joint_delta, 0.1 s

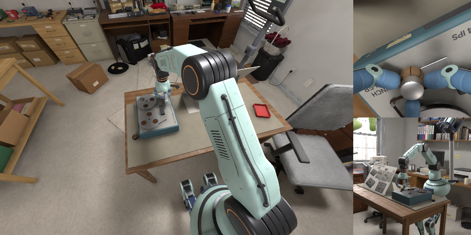R joints -13 40 68 -2 62 -110, 582 138 105, 0 1 -100, -56 83 0, 30, tips 0 -23 132, 20 11 132, -19 12 132. Torso joints 208. Base. Camera 45 193 665, 55 -14 -82, -24 -97 0

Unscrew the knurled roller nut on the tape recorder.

R499500501498499793501t500501500i500500500m500500500 B500500500
